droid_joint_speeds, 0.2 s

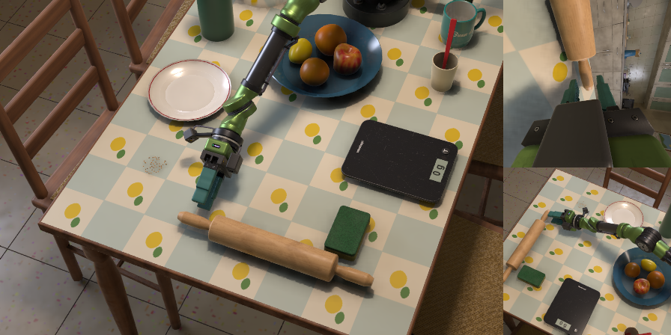R joints 9 70 -9 60 -29 -30 -45, 745 -130 796, 94 1 -35, 35 0 94, 36. Camera 1575 419 2180, -54 -28 -79, -40 91 -5

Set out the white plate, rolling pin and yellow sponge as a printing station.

[0.00, 0.00, 0.00, 0.00, 0.00, 0.00, 0.00, 0.62]
